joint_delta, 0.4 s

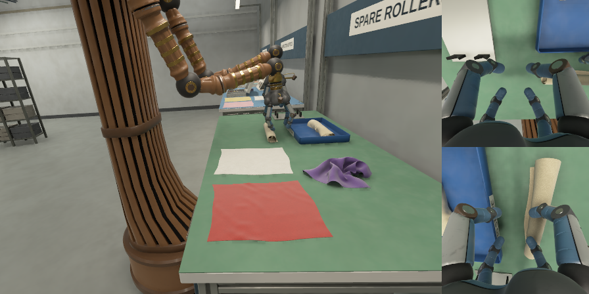R joints -43 18 23 86 -9 -97 -115, 636 15 873, 10 0 -100, -70 71 -7, 85, tips 0 -53 178, 52 0 179, -1 52 178, -53 0 179. L joints 13 17 -15 96 5 -112 138, 648 247 938, 0 0 -100, 70 -72 0, 70, tips 0 45 179, 44 0 179, 0 -45 179, -44 0 179. Torso joints 546. Base. Camera 433 -1133 1186, -9 93 -34, 100 7 -7

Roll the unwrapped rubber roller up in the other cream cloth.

R499500499501499501501502t500500500i501501500m501503501r500500500 L500500500500500500500501t500500500i500500500m500501500r501500500 B500500500
